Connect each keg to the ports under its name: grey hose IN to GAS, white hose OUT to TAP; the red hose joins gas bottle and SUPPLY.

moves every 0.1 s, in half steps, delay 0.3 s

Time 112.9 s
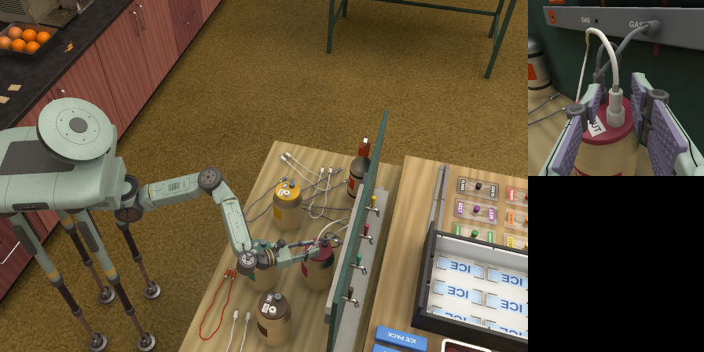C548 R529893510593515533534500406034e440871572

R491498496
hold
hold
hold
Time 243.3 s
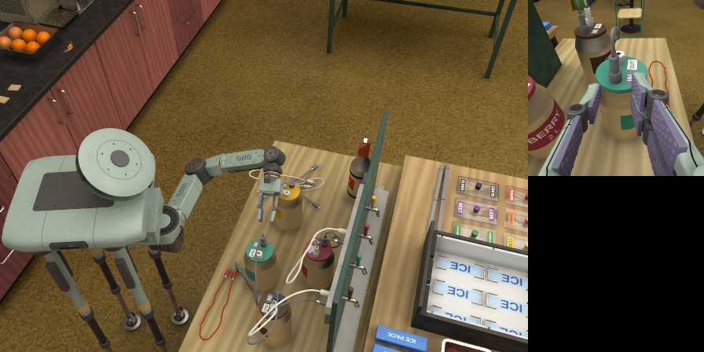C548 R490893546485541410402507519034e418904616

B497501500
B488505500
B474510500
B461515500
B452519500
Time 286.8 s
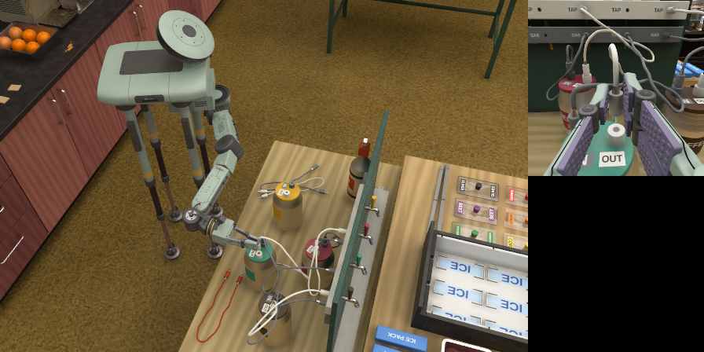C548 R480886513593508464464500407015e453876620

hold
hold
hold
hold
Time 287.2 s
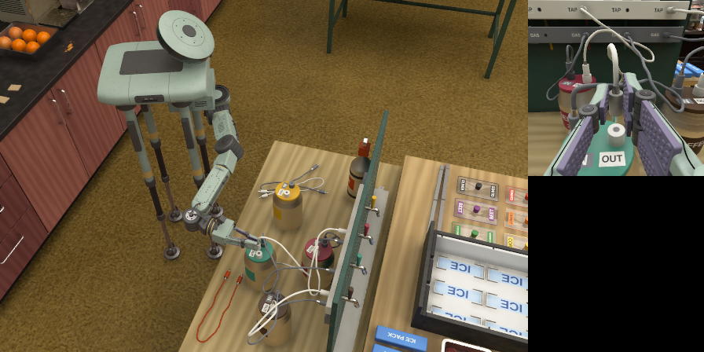C548 R480886513593508464464500407015e453876620

R503504499
R503510497
R503516497
R503520499
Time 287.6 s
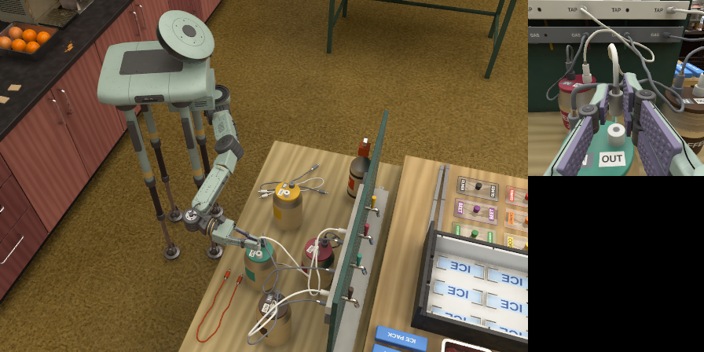C548 R480886513593508464464500407015e453876620

R503522499
R503518499
R500514500
R500516500
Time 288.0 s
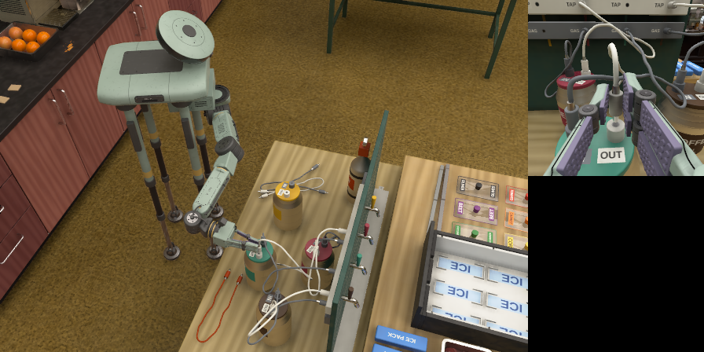C548 R481890512593508464464500407015e453878619

hold
R501518498
hold
hold
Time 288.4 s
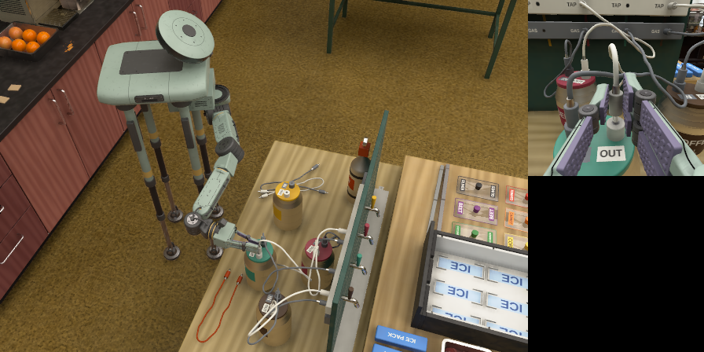C548 R480890512593506464464499407015e453879619

R501510498
R501502498
R500492500
R500482500
R499478502
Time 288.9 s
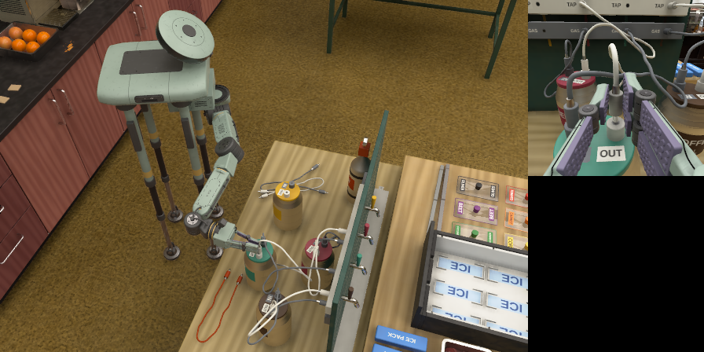C548 R481890512593507464464500407015e453879619

R499484502
hold
hold
hold
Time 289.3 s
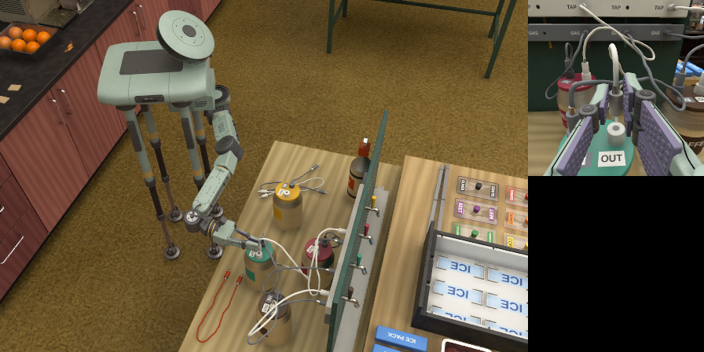C548 R480887512593508464463500407015e453877620

hold
R498502499
R496508500501500498500
R496512500
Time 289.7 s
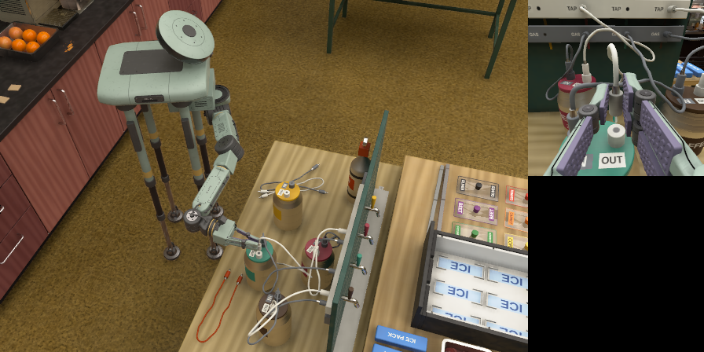C548 R480886512593508464464500407015e453877620

R498516499
R498516499
R498514499
R500510500
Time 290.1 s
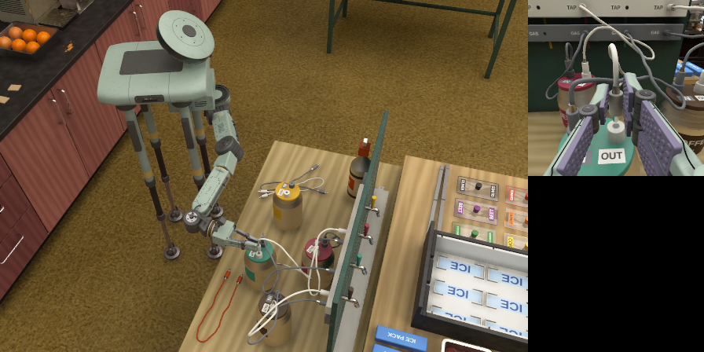C548 R480889512593507464464500407015e453878620

R500506500
hold
hold
R500508500
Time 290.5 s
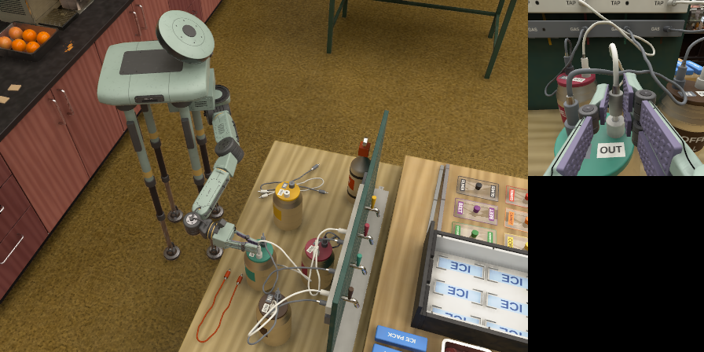C548 R480891512593507464464500407015e453879619

R500514500501500503500
R503520499502500505500
R503526499503500508500
R503528497503500508500
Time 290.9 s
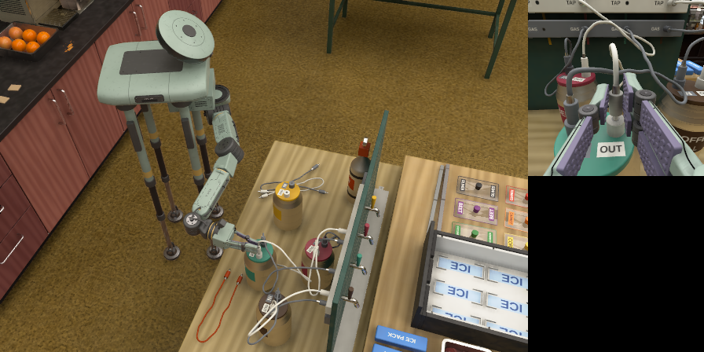C548 R480891512593507464464500407015e453879619

R503532497503500508500
R503534497505500508500
R503536497
hold
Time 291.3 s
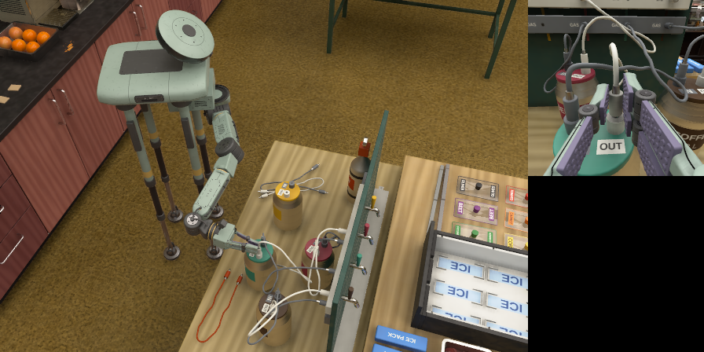C548 R480892512593509464464499407015e453880619

hold
hold
R506540496
R506544496507500509500
R506546496
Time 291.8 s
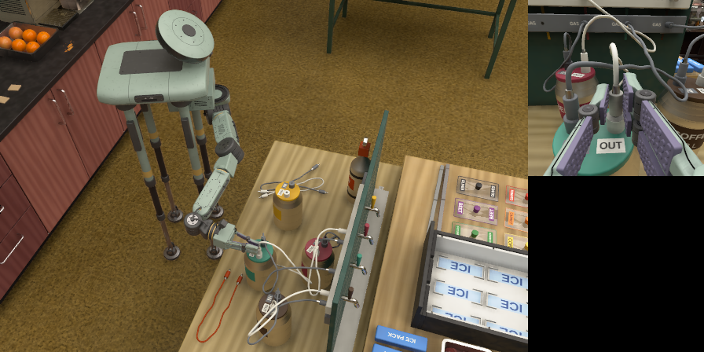C548 R480893512593509464464499407015e453880619

R506546496508500512500
R506542496
hold
hold
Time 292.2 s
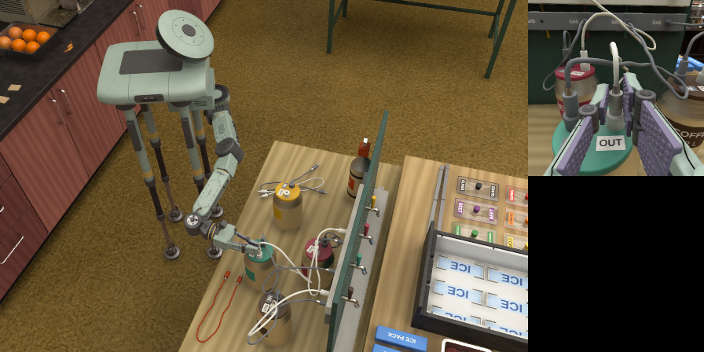C548 R480894512593510464464499407015e453880619

hold
R503518497504500501500
R501500498500500494500
R500494500
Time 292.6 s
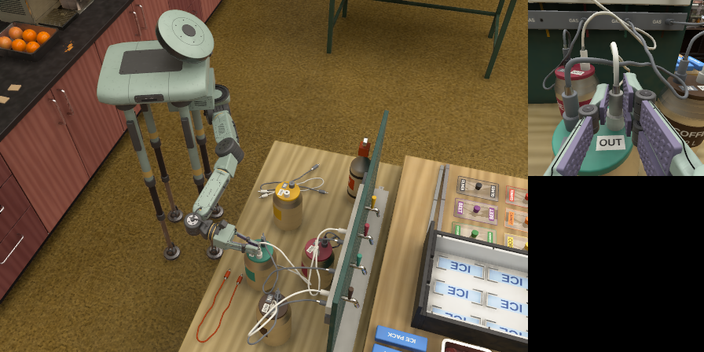C548 R480894512593510464464499407015e453880619

R502494501499500497500
hold
hold
hold
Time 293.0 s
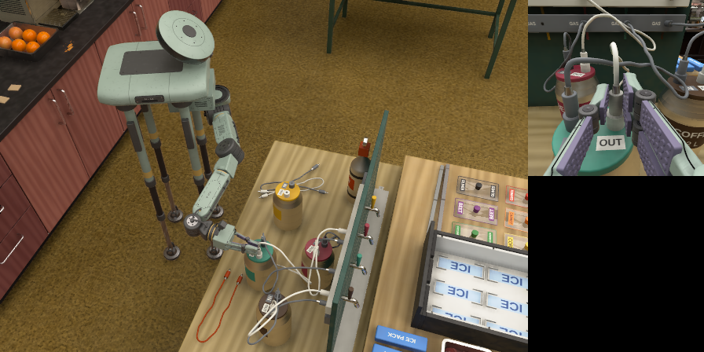C548 R480894512593508464464500407015e453880619

R500496500500500500519
R500500500
hold
R497506501
R490502503
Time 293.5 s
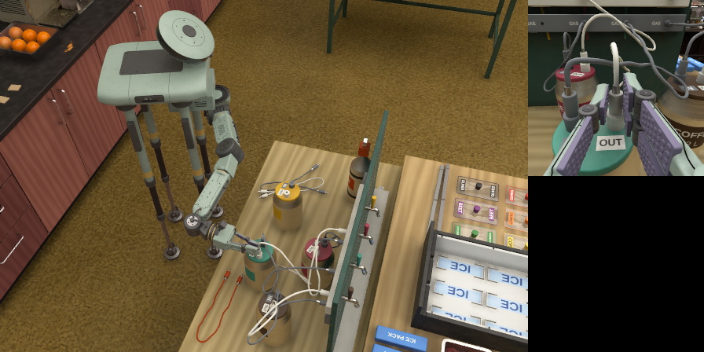C548 R480893512593509464464500407018e453880619

R485498507
R477496510
R474496512
R477496509
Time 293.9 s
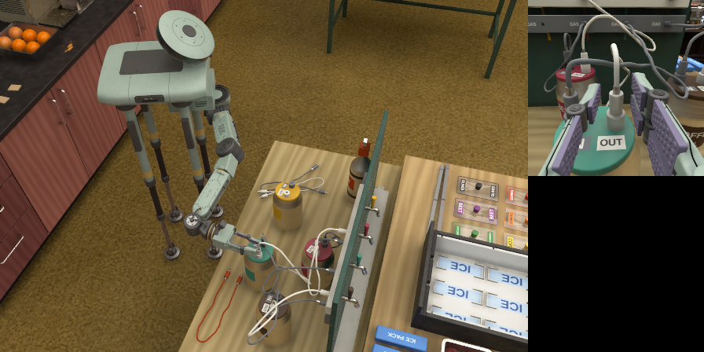C548 R479893513593508464463500407035e453879619

R483496506
R490498503
hold
hold
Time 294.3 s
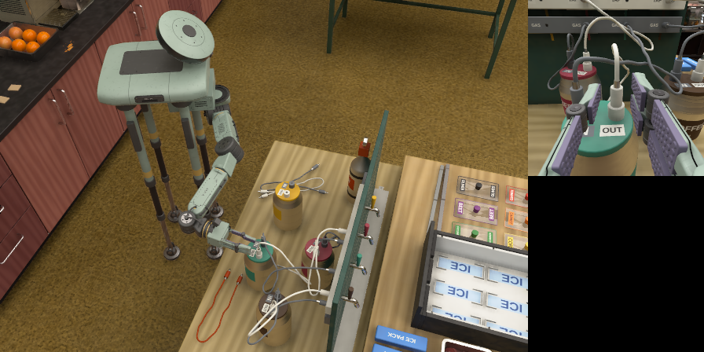C548 R474892515593508464463500407035e453878619

R500502500
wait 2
R477490509501502503500
R452480520500506506500
R430466533496512509500
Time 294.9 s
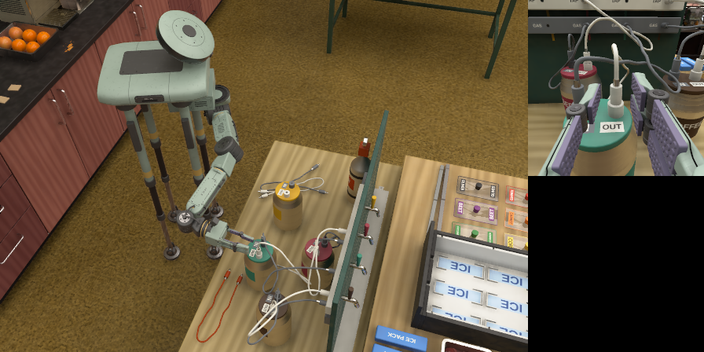C548 R473892515593508464464500407035e452878619

R422456543494520510500
R424450548488532508500
R440448550484540509496
R462454554479546509500
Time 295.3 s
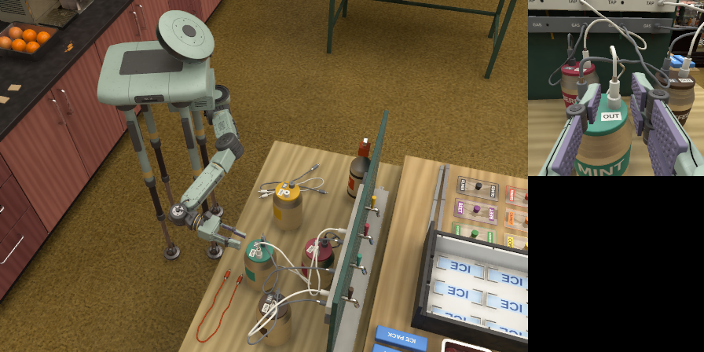C548 R459886522588513454455496411035e456869623

R485462556477548509500e613474573
R504470563478548513500e634512581
R520472572478548517500e638528598
R532476585483544521500
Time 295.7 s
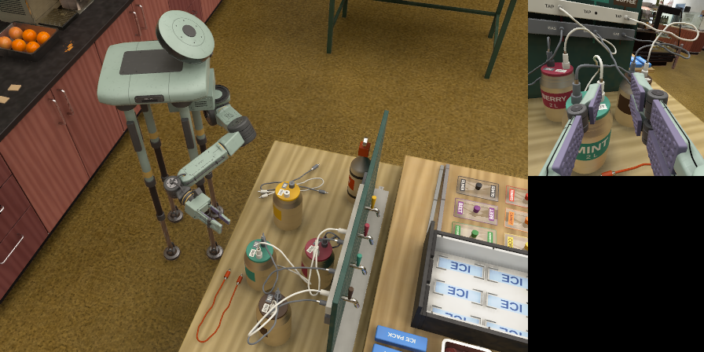C548 R450877532571509430432483429031e476858637

R539482594493540523500
R541490599503532525500
R543494606510526523500e579526646
R538498602520522520500e555514643
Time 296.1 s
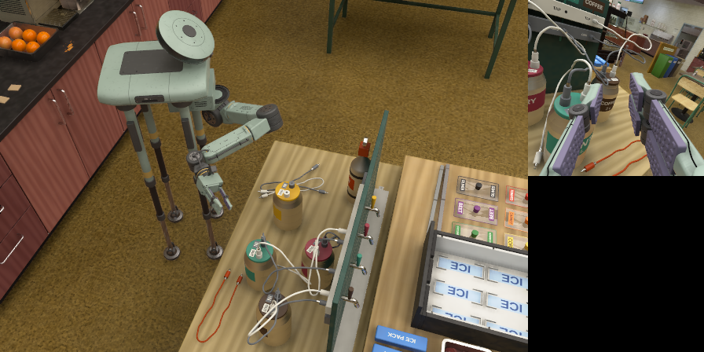C548 R454872549542507409416465458031e504864661

R533502598527518519500
R528508594534512517500
R526512589537510514500
R522512577538510512500
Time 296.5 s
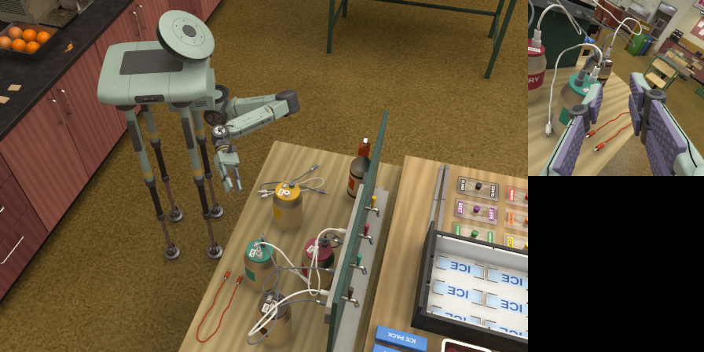C548 R462871571522523405416455470031e517868691

R517514562534508513500
R511514543526504510500
R506510528519502507500
R503506514511502504500
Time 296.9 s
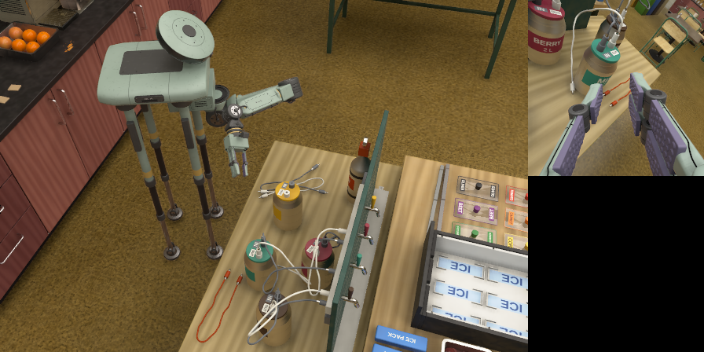C548 R467873589511548413418455464031e518869708

hold
hold
hold
B501498500
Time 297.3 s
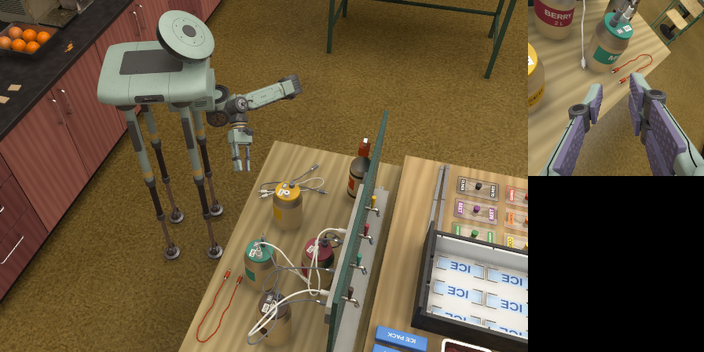C548 R468876595507559419420455461031e518869710

B503494500
B507488500
B511482500
B515476500
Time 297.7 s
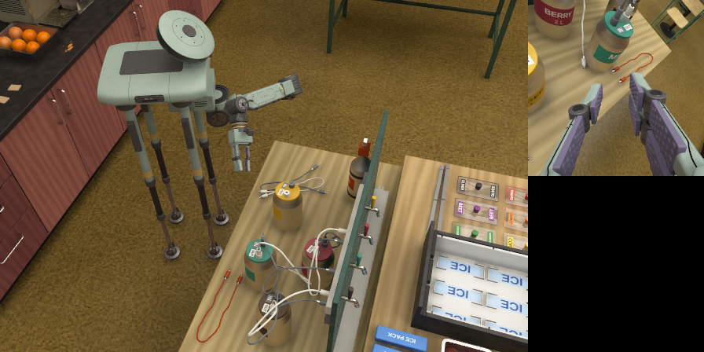C548 R469875594507559419420455461031e519869709

B518470500
B520466500
B522463500
B523462500
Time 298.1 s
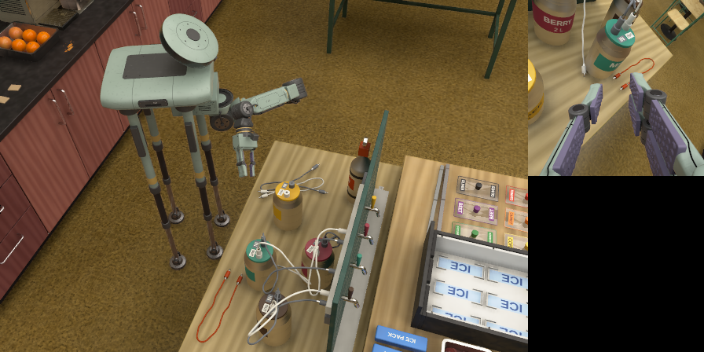C548 R475875584507559419420455461031e525869699

B524460500
B524459500
B524460500
B523462500
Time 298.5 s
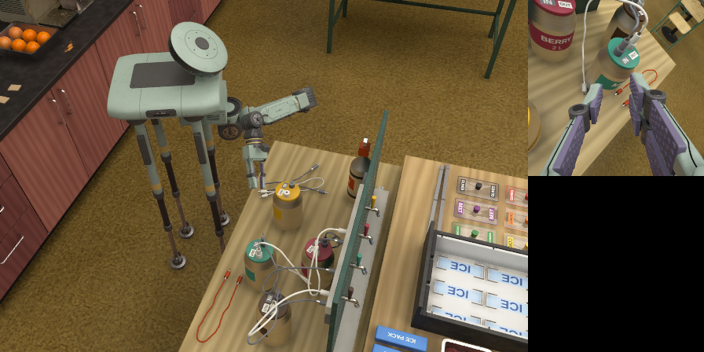C548 R486875567507559419420455461031e536869683

B521465501
B519469501
B515474500
B512480500
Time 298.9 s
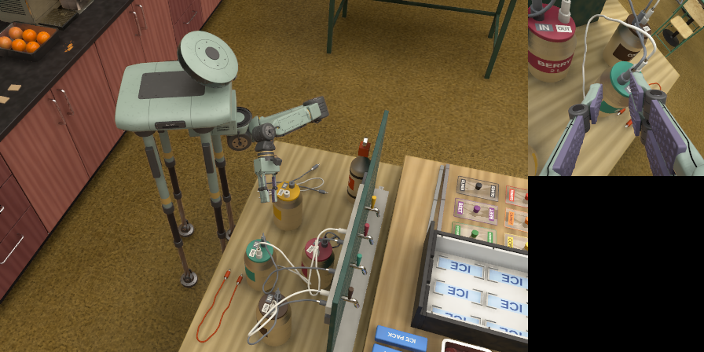C548 R497875551507559419420455461031e547869666

B509486500
B506491500
hold
hold
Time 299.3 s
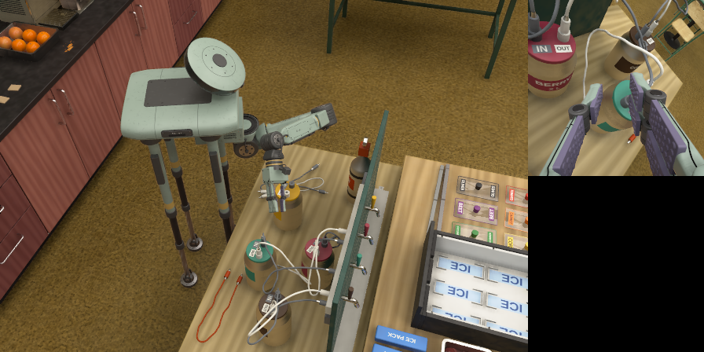C548 R503876542507559419420455460031e553869657

R499498502
hold
hold
R502508511509502504500
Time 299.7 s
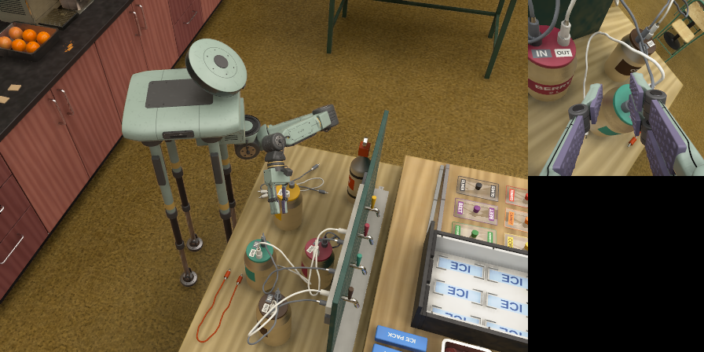C548 R503875541507559419420455461031e554869657

R505518526521502506500
R508530535532504510500
R504544540541506516500
R501560537545506517500
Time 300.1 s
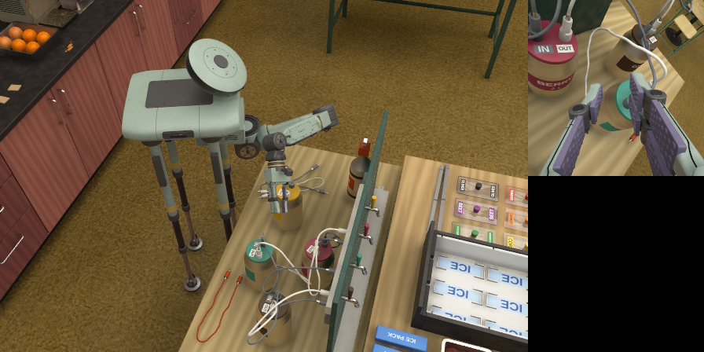C548 R504877544505565424420456458031e554869657

R496570526543506516500
R492582514539508515500e507520464
R489592506535508515500e509532459
R483602500531506514500e510538457
